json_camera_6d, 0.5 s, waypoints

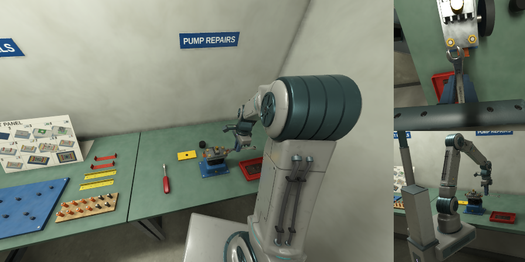R 216 92 702, 1 73 68, -14 -67 73, 13. Base. Head 11 43. Camera 724, 0 -73 -68
{"arm": {"position": [0.216, 0.092, 0.702], "rotation": [-0.990, 0.101, -0.101, -0.143, -0.672, 0.727], "gripper": 0.013}, "base": [0.000, 0.000, 0.000], "head": [0.189, 0.751]}

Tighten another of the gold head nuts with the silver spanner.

{"arm": {"position": [0.213, 0.097, 0.704], "rotation": [-0.990, 0.100, -0.098, -0.140, -0.672, 0.727], "gripper": 0.000}, "base": [0.000, 0.000, 0.000], "head": [0.187, 0.751]}
